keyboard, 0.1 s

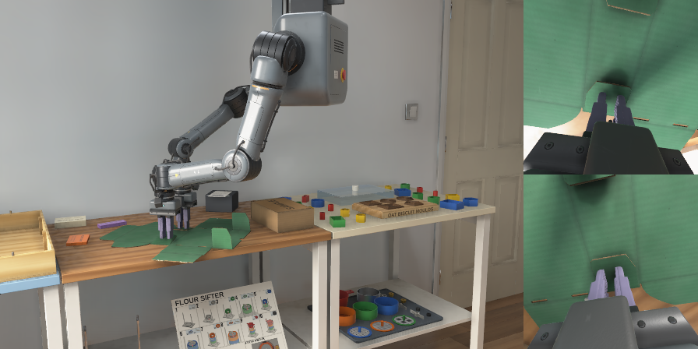R -299 493 1883, -1 100 -1, -97 0 24, 16. L -336 489 1739, 0 100 0, 97 0 -24, 16. Base. Camera 515, 0 16 99, 100 2 0

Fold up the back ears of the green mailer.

R> r20 s1 z40 L> d2 r21 s3 z40
